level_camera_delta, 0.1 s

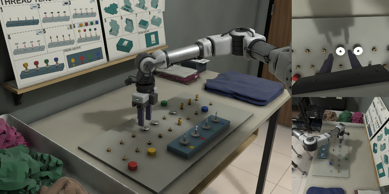R -2 539 1009, -1 100 0, 49 1 87, 46. Base. Camera 597, 0 40 92, 100 0 0

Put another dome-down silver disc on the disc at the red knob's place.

R500507500500500500500
